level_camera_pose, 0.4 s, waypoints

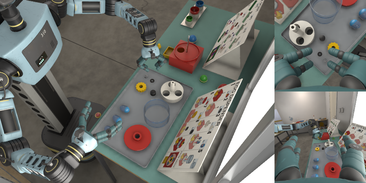R -171 731 382, 52 7 85, 84 13 -53, 112, tips 19 -66 131, 19 66 131, -19 66 131, -19 -66 131. L 5 938 736, 6 92 -39, -99 0 -16, 33, tips 19 25 110, 19 -24 110, -19 -25 110, -19 25 110. Base. Camera 1061, -6 83 55, 100 7 0
R457683346552507585584513447112t500500500i500500500m500500500r500500500 L501734434506592461401500484033t500500500i500500500m500500500r500500500 B500500500

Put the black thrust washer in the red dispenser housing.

L501763434504593463401500489032i500500499m500500499r500499499
